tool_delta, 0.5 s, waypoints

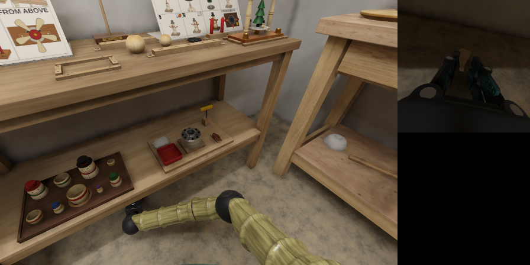R -364 954 550, -24 45 86, 96 0 26, 28. Base. Head 0 40. Camera 996, 0 64 76, 100 0 0

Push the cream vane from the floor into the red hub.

R501499503500500500500 B500500500
